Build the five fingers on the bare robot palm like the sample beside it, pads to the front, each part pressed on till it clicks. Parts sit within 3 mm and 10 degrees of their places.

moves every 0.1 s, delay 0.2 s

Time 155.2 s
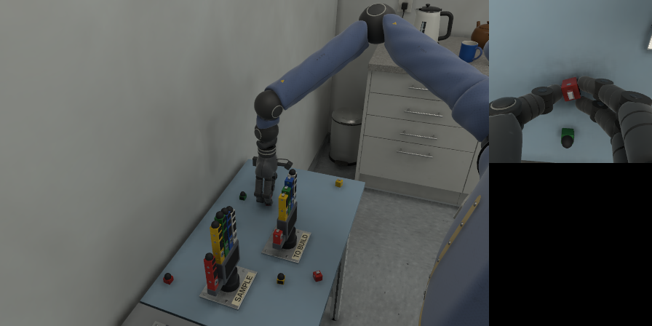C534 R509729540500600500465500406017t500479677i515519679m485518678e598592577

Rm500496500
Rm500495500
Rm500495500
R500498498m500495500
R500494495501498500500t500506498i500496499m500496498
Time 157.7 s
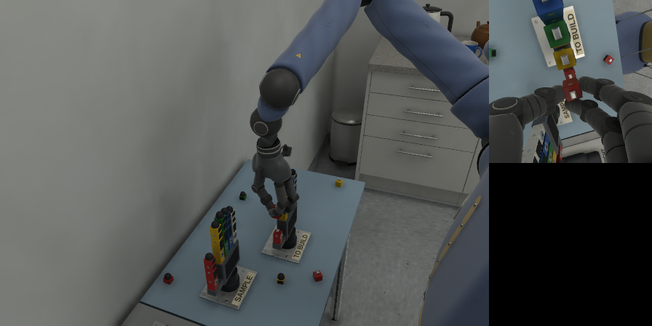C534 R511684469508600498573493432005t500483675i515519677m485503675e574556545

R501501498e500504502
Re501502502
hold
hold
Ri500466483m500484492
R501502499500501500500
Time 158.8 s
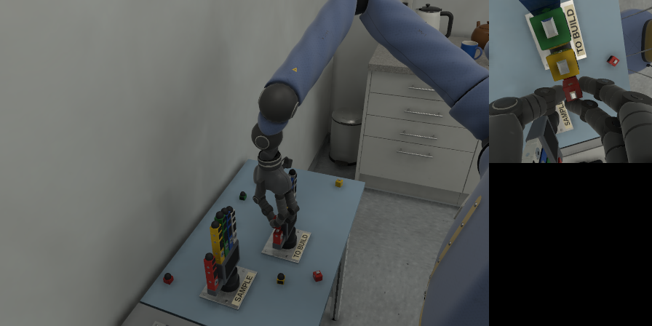C534 R512694469508600498573492432005t500483675i515519677m485503675e570562546

R501505499
R501506499
R500506499
R500504499
Rt500531483i500465482m500485493
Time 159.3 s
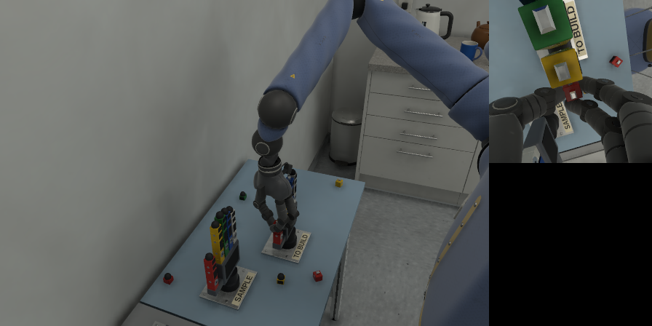C534 R512698469508600498573493432005t500483674i515519677m485503675e569565546

hold
hold
R500507499
R501511499e497506501
R500512499t500531482i500470487m500479488
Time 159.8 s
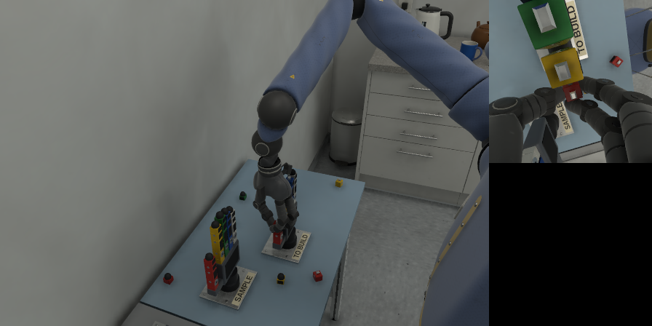C534 R512698469508600498573493432005t500484674i515519677m485503675e568565546

R500513499
hold
hold
R501506499
R501500499
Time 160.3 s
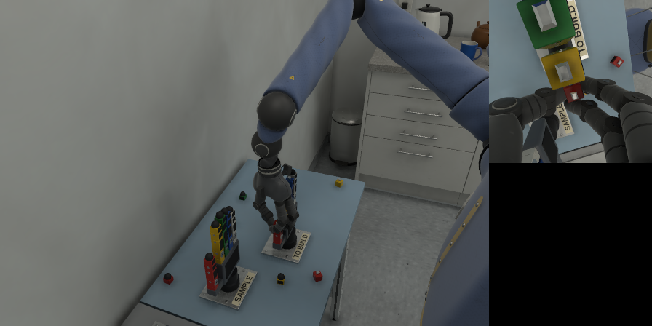C534 R512699469508600498573493432004t500485673i515520677m485502675e568565546

R501497499
R501495499
hold
hold
R500497497t500523488i500476491m500484491
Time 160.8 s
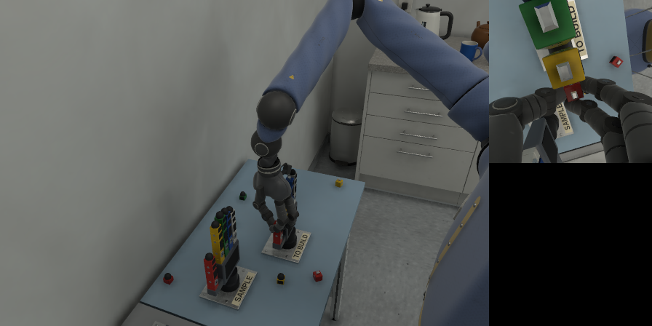C534 R512698469509600498573492432004t500485674i515520677m485502675e568565546

R500498496t500508497i500492498m500495498
R501494496500497501500t500499500i500501500m500501500
R503489495499492501500t500498500i500502500m500502500
R508479493499482501500t500498499i500504500m500504500e510484498
R514472492499471501500t500498499i500505500m500505500e515476496
R519476489498461502500t500488500i500511500m500523502e515478496
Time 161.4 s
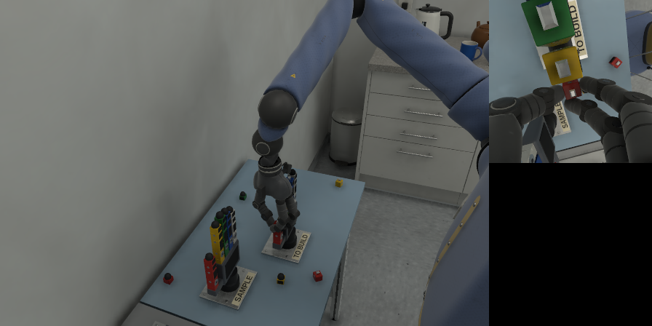C534 R512697468508600498576493436009t500481675i515521678m485503675e569564546

R520486488498456502500t500489502i500508500m500524502e512483497
R521494488498453501500i500505500e507488497
R521499488498453501500m500511501e505491497
R520505488498453501500t500498501e502495498
R521512488499452501500e497501498
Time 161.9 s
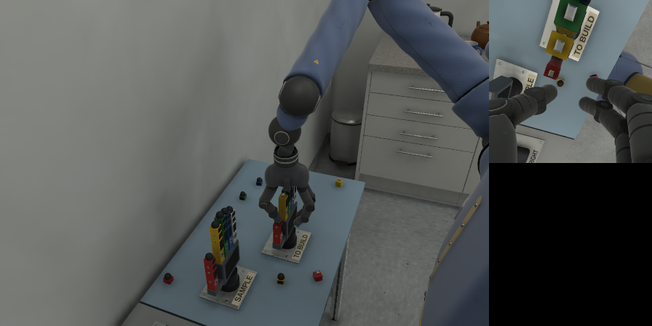C534 R521687463505600499600495501036t500470676i515531678m485526677e575552543

R522525487499452501500e488510498
R521538488499453502500e481518498
R521547488499453502500e474526497
R521549488499454501500e471530495
R519546490500458501500
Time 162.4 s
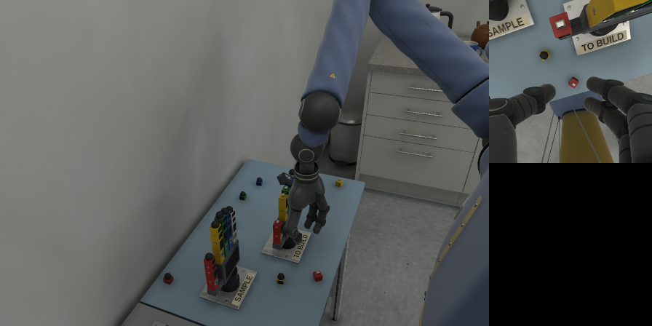C534 R532698457502600500563499578040t500468677i515531678m485530678e571554540

R516540491500465501500
R511527493500476501500
R506514496500488501500
R503504498500496501500
R502500498500499500500
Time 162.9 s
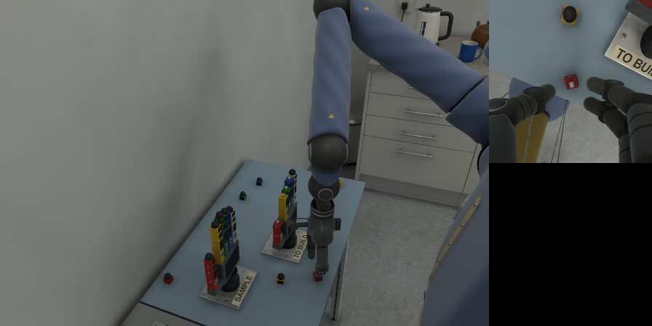C534 R541720452500600500499500600040t500468677i515531678m485530678e556569537

R501499499
R500499499
R500500499t500504500i500496500m500497500
R500506499t500505500i500495500m500496500
R501514499t500505500e493511499
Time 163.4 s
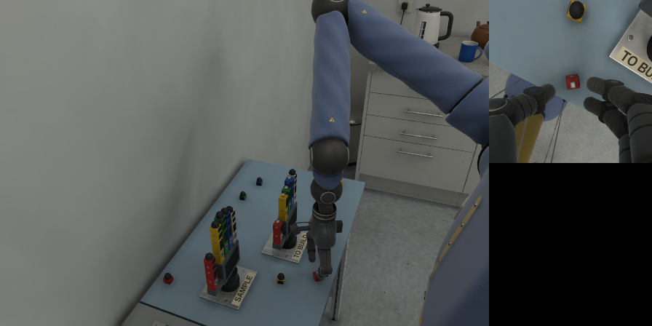C534 R541722452500600500495500600040t500468677i515531678m485530678e555570537

R501518498t500505500i500495500m500496500e491515499
R500518498t500505500i500495500m500496500
R501515499t500505500
R500509499t500505500i500495500m500496500
Rt500505500i500495500m500496500
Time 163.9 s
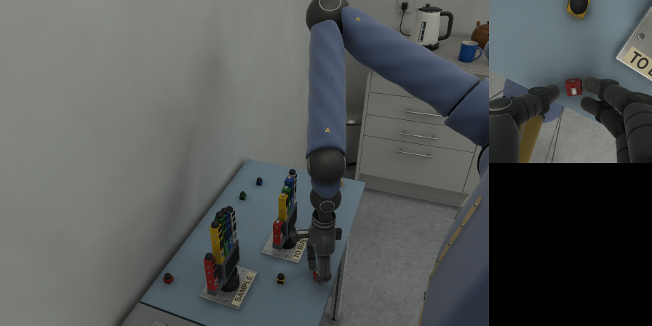C534 R541728452500600500495500600029t500474677i515525678m485526678e551576536

Rt500505500
R501499499t500499500i500501500m500496500
Rt500499500i500501500m500496501
hold
Rm500496500
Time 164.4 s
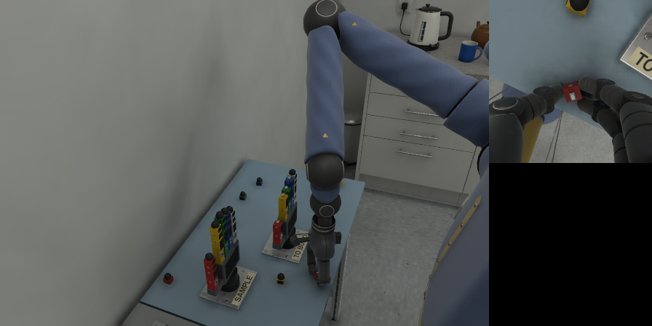C534 R542732452500600500495500600018t500480677i515521678m485520678e550578536

Rm500494500
Rm500494500
Rm500494500
Rm500494500
Rt500501499i500499499m500498499
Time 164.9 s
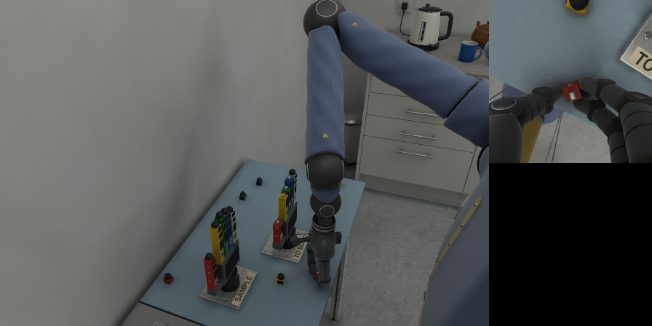C534 R542732452500600500495500600017t500479677i515521678m485515678e550578536

R500499499501501500500t500512496i500490497m500491496
R499495499501503500500t500521491i500484494m500486492
R497489500500507500500m500487494
R492476503500518499500t500520490i500481492m500488494
R487463506500529499500t500523489i500477491m500488494e524473511
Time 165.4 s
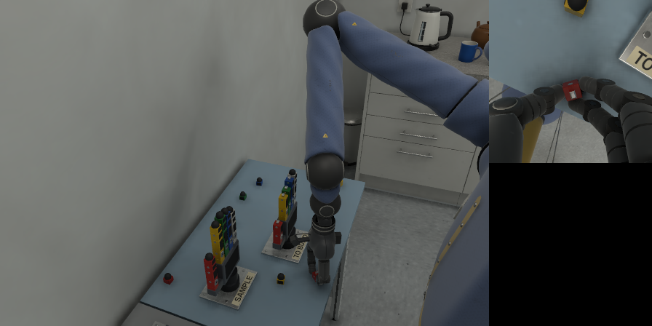C534 R541731452500600501497499600008t500483676i515520678m485506676e550578536

R483454509500539499500t500525487i500475489m500487493e530467512
R481450509500544498500t500528485i500472488m500484492e532468513
R479448510500547498500t500531483i500469486m500482491e532472511
R478448510501547498500t500531482i500468485m500482491e530475510
R479452510502547497500t500532481i500467484e525479508
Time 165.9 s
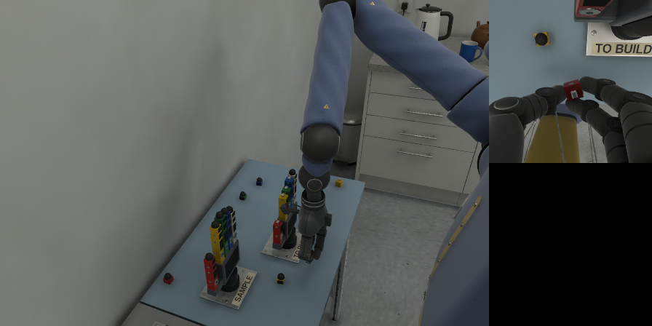C534 R534712456502600500551499586005t500485675i515520678m485504675e563563540

R479457510502547497500e520484506
R479470510502547498500e512494505
R479484510502547498500e504503505
R479494510503547497500e496509504
R479498509503546497500e494512504
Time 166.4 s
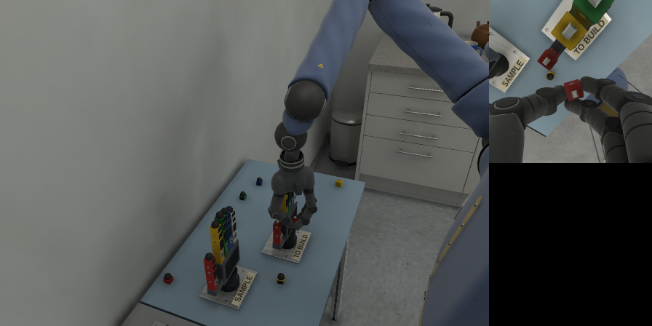C534 R523689463506600498599495516004t500485674i515521678m485502675e575553543

R482501508503542498500e493513504
R485504507503535498500i500466484m500484492e493513504
R491504504502523499500
R495503501502512500500
hold
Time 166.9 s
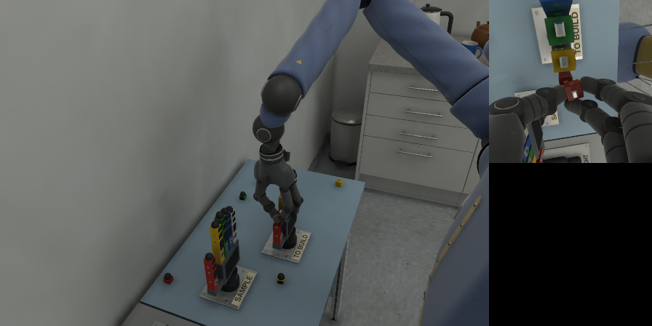C534 R513688468510599497580490441004t500485674i515521678m485502675e573558545

hold
R501499499500500500500i500466483m500485492
hold
R500500499
R500501498500499500500
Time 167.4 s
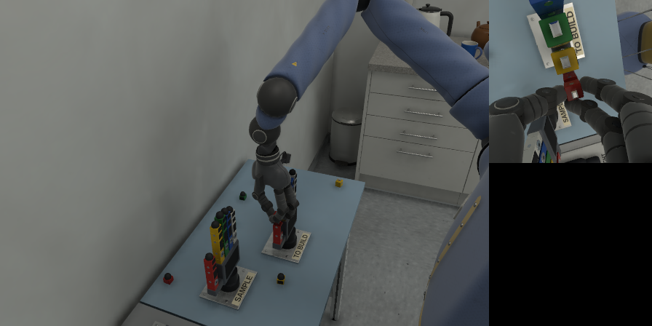C534 R512689469510599497573491433004t500485674i515521678m485502675e572560545

R501503499499499501500
R501504499t500531482i500465483m500486493
R501505499
R500507499
R500507499
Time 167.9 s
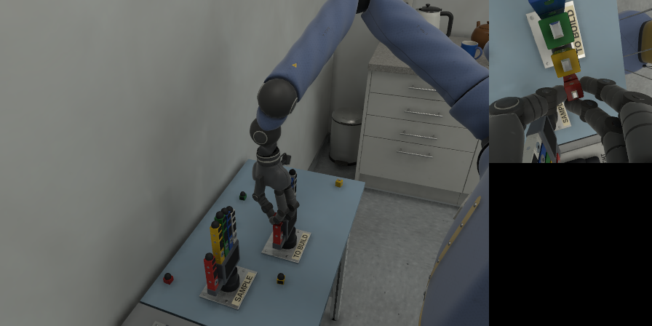C534 R512691469509600496574491433004t500485674i515521678m485502675e572561547

R501504499
R501503499
hold
hold
R501507499i500464482m500487494
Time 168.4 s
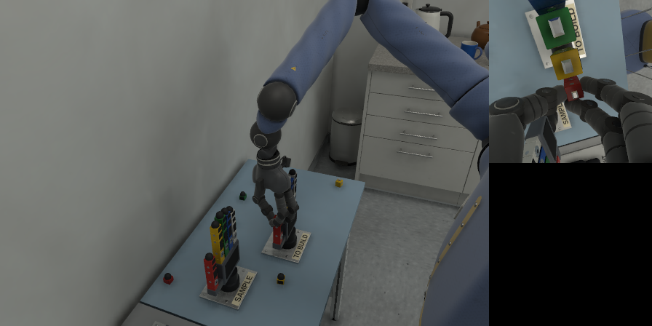C534 R511693469509600496574491433004t500485674i515521678m485502675e571563547

R501510499
R501511499t500531482i500469487m500480488
R501511499
R501511499
hold
hold
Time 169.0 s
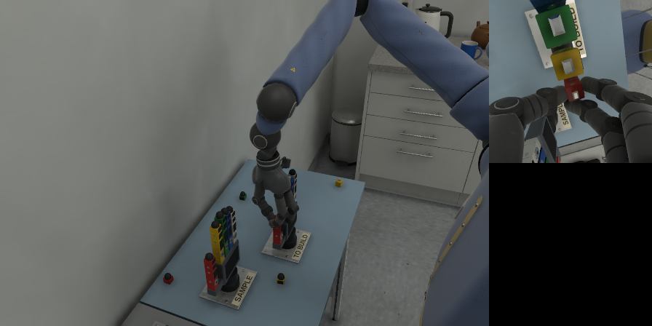C534 R511694469509600496574491433003t500487673i515522677m485502674e570563547

hold
R502505499500500500500
R502500499
R502498499e502497500
R502496499e503496500
hold
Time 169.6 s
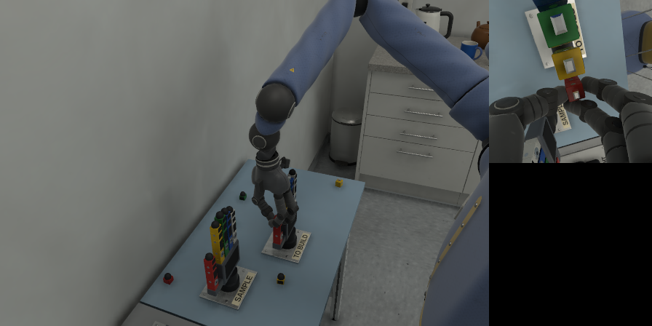C534 R511694469510599496574490434002t500487673i515522678m485501674e570563547

hold
hold
R501498498t500516492i500483494m500490495
R501499497t500501500i500499500m500499500
R501495497t500499500i500501500m500501500
R500490497t500498500i500503500m500503500
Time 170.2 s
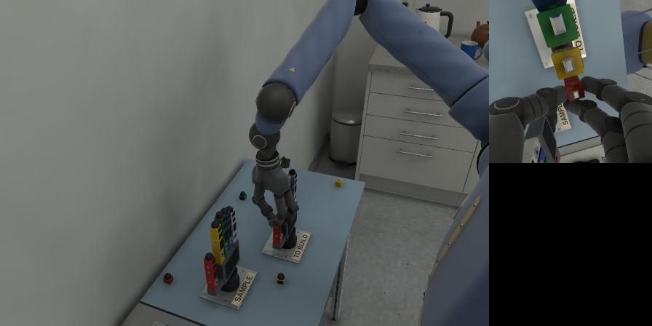C534 R511693469509599496574490434003t500486674i515522678m485501674e571562546

R499480498t500498499i500504499m500504499
R496473500501502500500t500492500i500508499m500515501
R486476503501506501500t500485502i500509500m500524503
R473486509501510501500t500488502i500505500m500523503e498496495
R459493520502514501500t500492501i500501500m500515502
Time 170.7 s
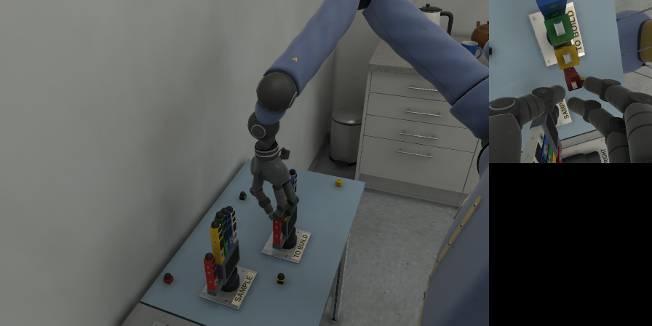C534 R510685469509600496573491432017t500480674i515528678m485510675e573558546

R449497529503517502500t500497501m500507501
R445499533503518503500t500498501m500503501e486510495
R445499531503519503500i500499500m500502501e484510493
R447500522503520504500e480511489
R448502511503520504500e475515485
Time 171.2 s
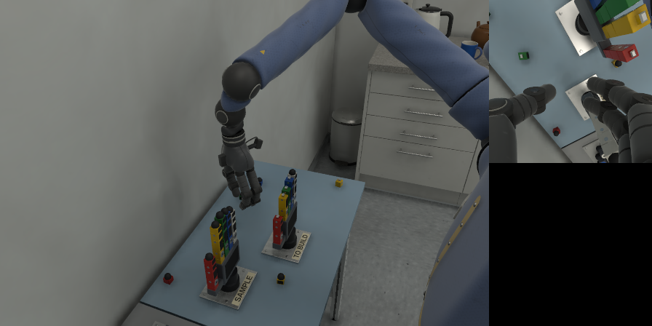C534 R486683483506600498551495414040t500468676i515531678m485529678e569559543

R451513496502519504500e468520480
R454525481502519504500
R457538465502519504500
R459546454502519505500
R461551445502519505500e455545462
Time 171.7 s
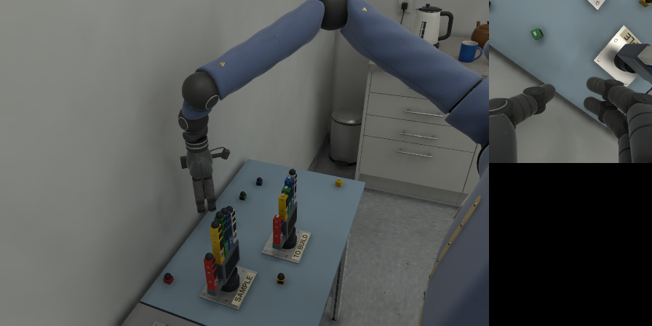C534 R459690484501600500517500401040t500468677i515531678m485530678e554568534

R463550442501519505500e457545457
R467547449500517504500e463544459
R471542462500514504500
R481529477500510503500
R491516488500505503500
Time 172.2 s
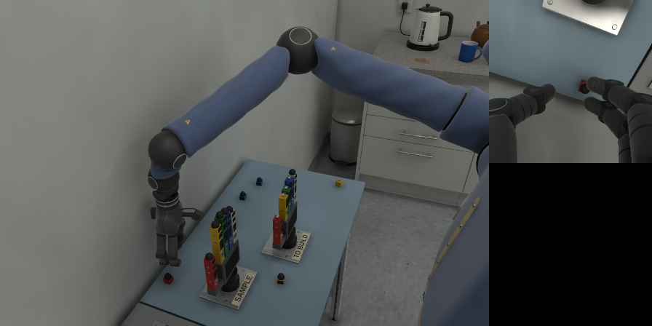C534 R439716459496600502484502401040t500468677i515531678m485530678e531590513

R497505496500502502500
hold
hold
hold
R500506499t500504500i500496500m500496500
R500514499t500505500i500495500m500495500
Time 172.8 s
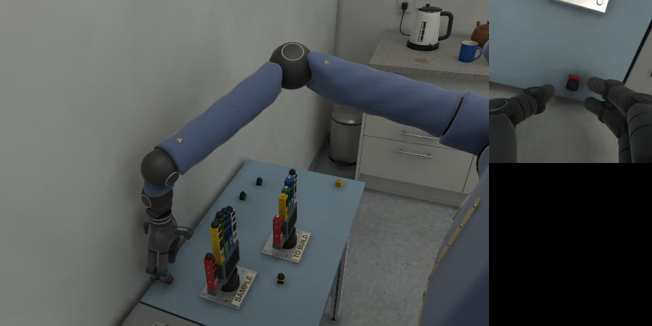C534 R434722455494600503477501403040t500468677i515531678m485530678e526598507

R500519499501499501500t500505500m500495500
R500518499t500505500i500495500m500495500
R501514499t500505500i500495500m500495500
R501509499t500505500m500495500
Rt500505500i500495500m500495500
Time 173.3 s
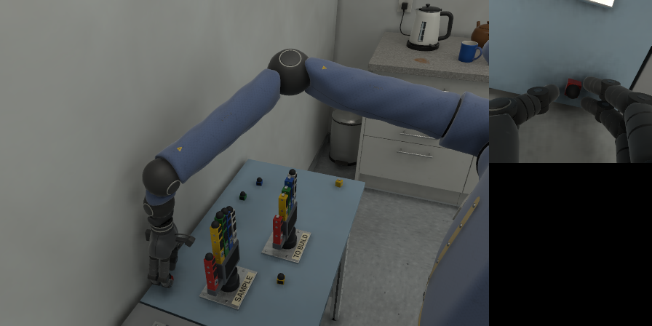C534 R434730455493600503477502403029t500474677i515526678m485525678e525602507

Rt500505500m500495500
Rt500505500i500496500m500495500
Rt500502500i500496500m500495500
Rt500499500i500496501m500500499
Ri500496500m500500499
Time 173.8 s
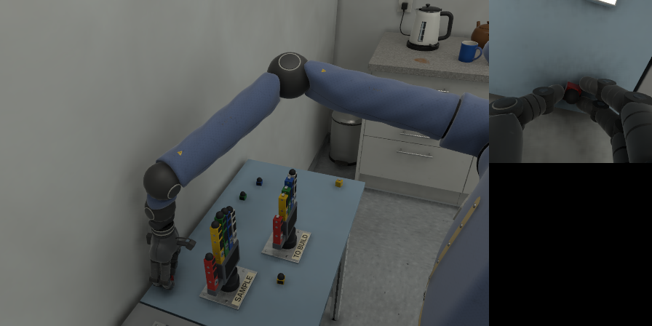C534 R434732455493600503477501403018t500480677i515521678m485519678e524604508

Ri500496500
Ri500495500
Ri500495500
R501501500i500495500
Ri500495500
